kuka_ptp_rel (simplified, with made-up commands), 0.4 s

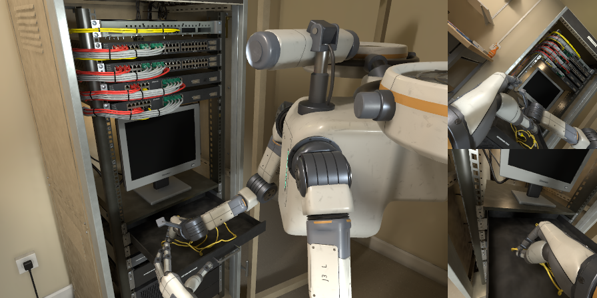R joints 13 12 -43 79 142 88 -51, 456 -197 50, 45 -12 -88, 19 -96 23, 0, tips 14 40 125, 17 49 125, 6 45 63, -10 43 56, -22 42 51. L joints -6 35 -26 81 -16 61 119, 336 75 216, -12 -99 10, -93 7 -37, 96, tips 15 12 123, 21 -106 124, 4 -106 125, -13 -107 122, -28 -104 102. Torso joints 599. Camera 209 699 765, 5 -93 -38, -100 -6 0

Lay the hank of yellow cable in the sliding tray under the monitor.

R: GRIP(37.7)
R: SET_thumb({thumb_x -2.2, thumb_y -43.4, thumb_z 5.4})
R: SET_index({index_x -4.0, index_y 44.6, index_z 5.6})
R: SET_middle({middle_x 0.0, middle_y -0.5, middle_z 6.8})
R: SET_ring({ring_x 0.1, ring_y -1.0, ring_z 4.8})
R: SET_little({little_x 1.0, little_y -1.9, little_z 7.3})
